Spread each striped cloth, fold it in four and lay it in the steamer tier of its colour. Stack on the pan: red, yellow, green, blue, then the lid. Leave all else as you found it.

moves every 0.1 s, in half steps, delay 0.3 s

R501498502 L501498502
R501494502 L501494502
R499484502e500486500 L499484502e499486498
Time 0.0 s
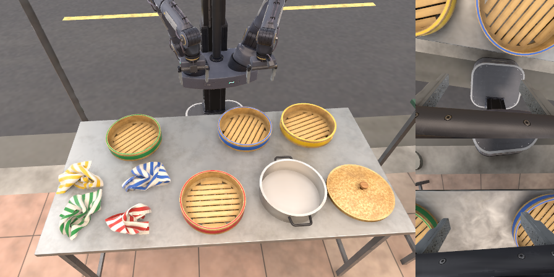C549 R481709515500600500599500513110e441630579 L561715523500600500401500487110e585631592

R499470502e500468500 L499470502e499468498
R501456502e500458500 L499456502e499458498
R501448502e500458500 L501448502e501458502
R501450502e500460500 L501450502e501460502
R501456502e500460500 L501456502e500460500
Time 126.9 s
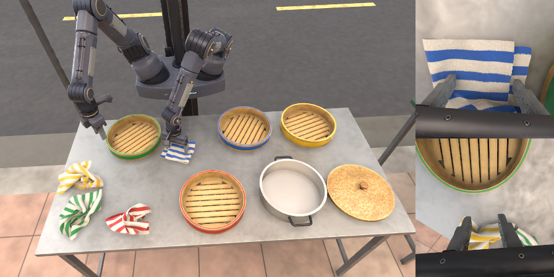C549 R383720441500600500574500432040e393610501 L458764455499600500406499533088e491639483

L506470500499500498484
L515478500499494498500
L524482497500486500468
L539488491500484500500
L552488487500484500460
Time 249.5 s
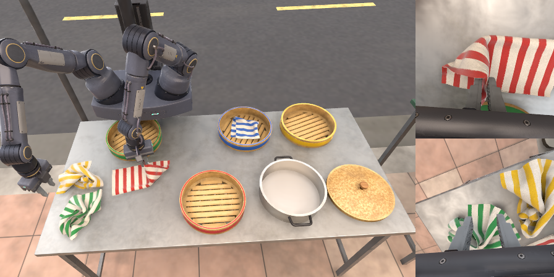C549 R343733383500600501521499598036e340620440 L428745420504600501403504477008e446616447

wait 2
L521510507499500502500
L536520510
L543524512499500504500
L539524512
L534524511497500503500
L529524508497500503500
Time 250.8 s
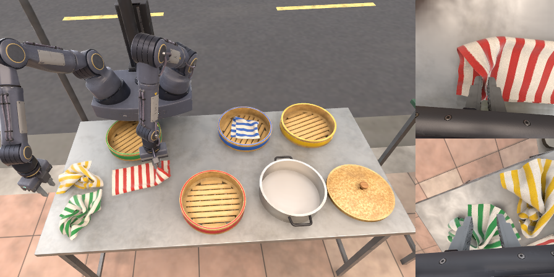C549 R343733383500600501521499598036e340620440 L441756424500600499403500477008e453622441

L512516505500500500505
L507506502
L504500501
hold
hold
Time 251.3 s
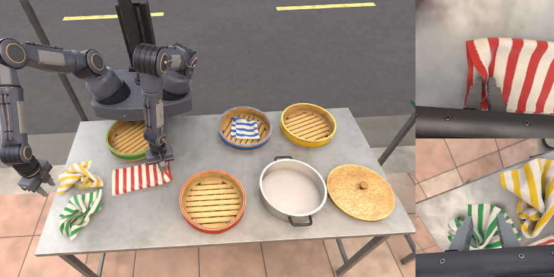C549 R343733383500600501521499598036e340620440 L446762425500600500403500477008e454627437

L501500502
hold
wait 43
L501498502501500502513
hold
L502498501
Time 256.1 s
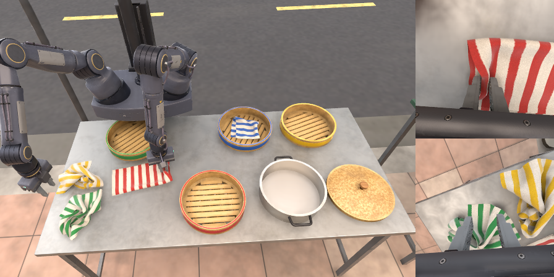C549 R343733383500600501521499598036e340620440 L446762425500600499403500477013e454627437

hold
R501498502
hold
L503498503500500500507
L505492503
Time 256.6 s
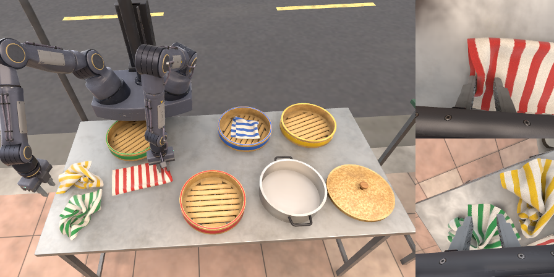C549 R343733383500600501521499598036e340620440 L446762425499600500403499477026e455626437

L509486504500500500507
L514478506
L519474507
L514482504
L505494503
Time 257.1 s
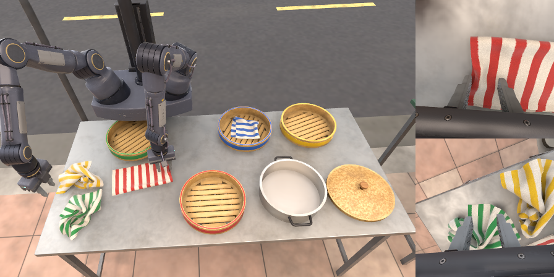C549 R343733383500600501521499598036e340620440 L448759425499600500403499477040e457624438

hold
hold
hold
L498508499499500502505
L495520497497500503500
L498522501
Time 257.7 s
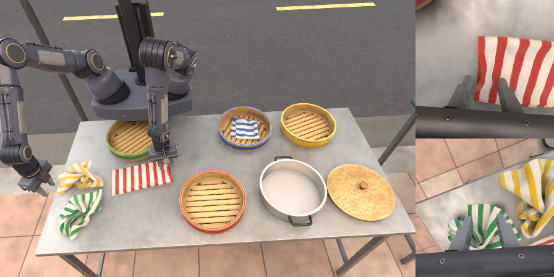C549 R343733383500600501521499598036e340620440 L449757426499600500403499477040e459622440

L499518502
L501514502
L501512502
L502508499
hold
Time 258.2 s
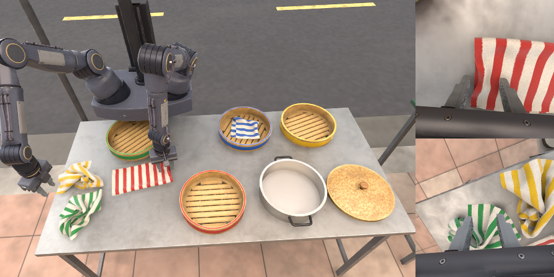C549 R343733383500600501521499598036e340620440 L448762425498600499403498477045e457626437

L501500502501500502500
hold
hold
hold
hold
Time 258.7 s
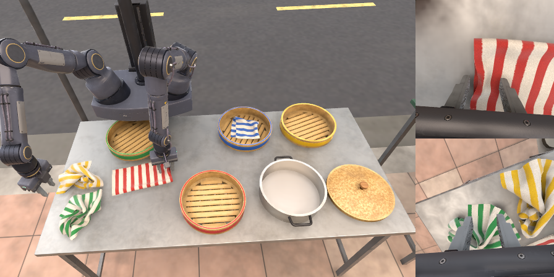C549 R343733383500600501521499598036e340620440 L448764425497600499403497477045e458628436

L501502502
L501504502
L502504501
L502504501
L501504502
L501504502
hold
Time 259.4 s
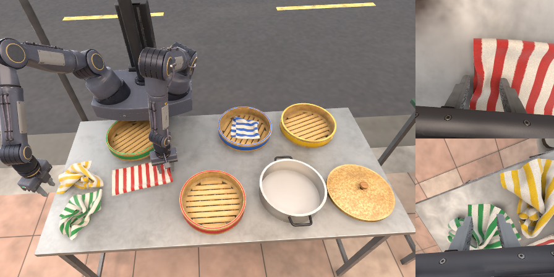C549 R343733383500600501521499598036e340620440 L448764425497600499403497477045e457629435

hold
hold
hold
L499502502498500501495
L496502501
L494502502501500502489
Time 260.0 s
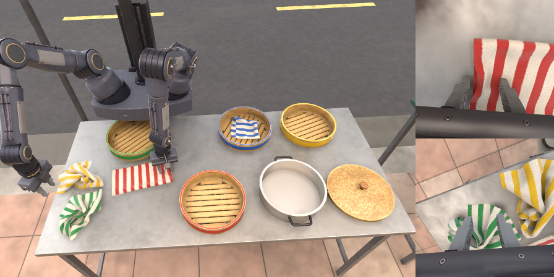C549 R343733383500600501521499598036e340620440 L448765425497600499403497477045e458629435

L494502502
L496502501500500500496
L494502500498500501500
L494504502498500501495
L494502502501500502500
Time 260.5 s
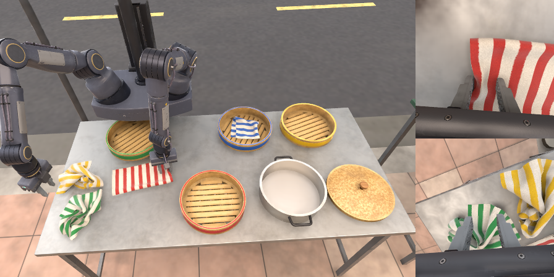C549 R343733383500600501521499598036e340620440 L447765425496600499403496477030e458629435

L494502502501500502495
L496504499
L496502501500500500495
L494502500
L494504500501500502495
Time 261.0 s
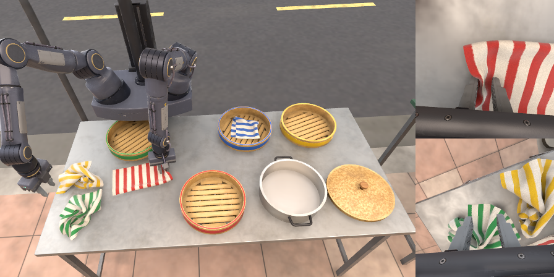C549 R343733383500600501521499598036e340620440 L446765424495600498403495477020e457629435

L494502502
L494502502498500501496
L494502500
L496504501
hold
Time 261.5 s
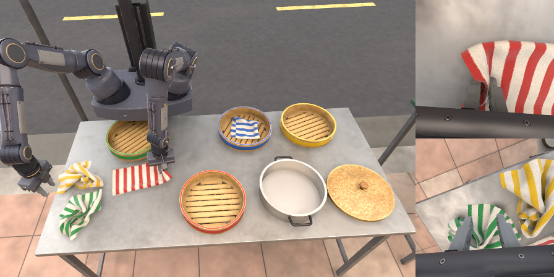C549 R343733383500600501521499598036e340620440 L444765424494600498403494477006e457629435

hold
L499502502
hold
L501502502500498500495
L501504502
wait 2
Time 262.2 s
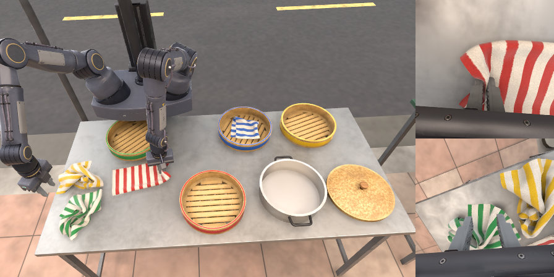C549 R343733383500600501521499598036e340620440 L443764424494600498403494477006e456629436

L501502502
hold
hold
L501504502
hold
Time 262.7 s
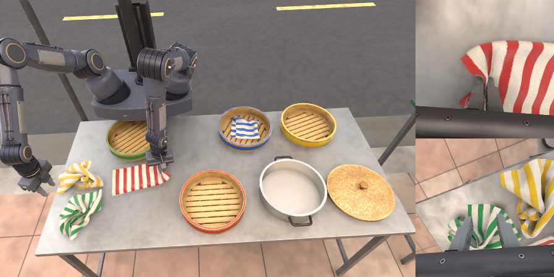C549 R343733383500600501521499598036e340620440 L443765424494600498403494476003e456629436

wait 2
L498488501
L496476499
L491470498
L487470500
L485470498
L482472497
L480472495501500498500
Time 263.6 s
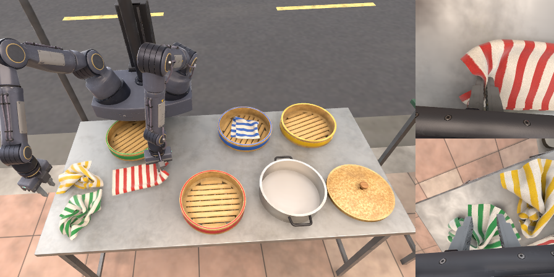C549 R343733383500600501521499598036e340620440 L441759423494600498403494476003e456624439

L478472496502500493500
L472472496502502491500
L467474493502500493500
L464476492502500493500
L464478492502500493500
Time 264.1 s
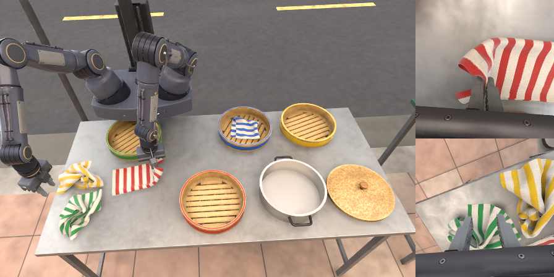C549 R343733383500600501521499598036e340620440 L435751422498600499403498477003e451619444

L478488496501500496500
L494496500
hold
hold
hold
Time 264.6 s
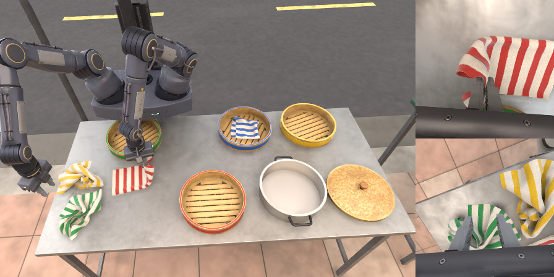C549 R343733383500600501521499598036e340620440 L427747420503600500403503477003e445617447

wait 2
L487498498500500494500
L471498492502500487500
L464498492504500484500
L465498494502500487500
L467498493502500487500
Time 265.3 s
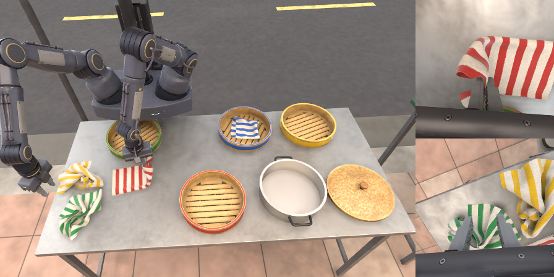C549 R343733383500600501521499598036e340620440 L424747419508600501403508477003e440619448

L469498492502500487500
L469504492502500487500
L469512492503500489500
L467520493503500489500
L469526494503500489500
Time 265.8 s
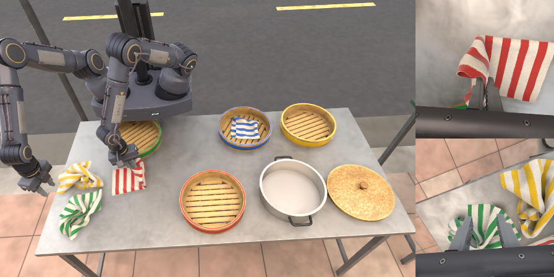C549 R343733383500600501521499598036e340620440 L415747416520598504405521477003e429625450

L471528494503500489500
L474528495503500489500
L478524496
L480520495501502498500
L482520497
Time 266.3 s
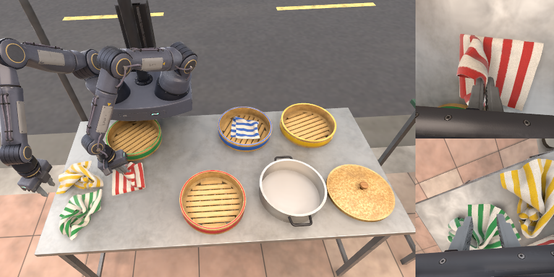C549 R343733383500600501521499598036e340620440 L406754414531595507408532478003e418638449

L485520498499500498500
L487518498
L491514498
L496508499
hold
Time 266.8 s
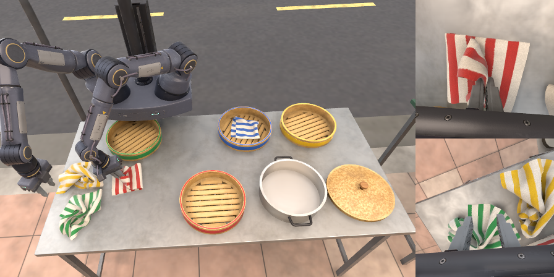C549 R343733383500600501521499598036e340620440 L401760413533594508408534478003e415646448

L501500502
hold
L502498501500500500510
L502498501500500500507
L502496501499500498517
